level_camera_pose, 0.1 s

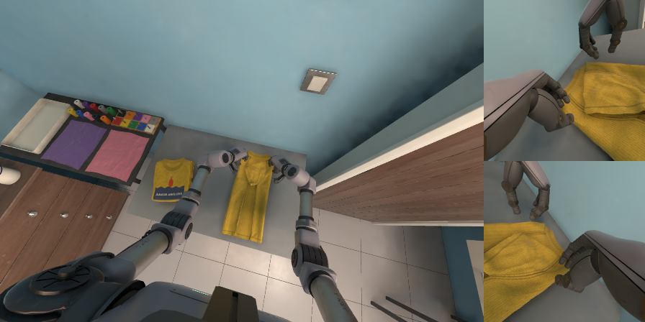R 170 849 290, -9 100 2, -32 -5 95, 21, tips 15 28 124, 22 65 125, 5 65 125, -12 66 122, -32 66 109. L 2 849 328, 9 100 -2, -69 5 -72, 21, tips 15 -28 124, 22 -65 125, 5 -65 125, -12 -66 122, -32 -66 110. Base. Camera 915, 0 93 36, 100 0 0
R542712322491600502468495595021t500500500i500500500m500500500r500500500l500500500 L500712332509600498431505428021t500500500i500500500m500500500r500500500l500500500 B500500500

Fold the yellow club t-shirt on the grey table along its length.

R543710316490599502468495594026t500498500i500502500m500502500r500502500l499502500 L497710327510599497430505429026t500502500i500498500m500498500r500498500l499498500
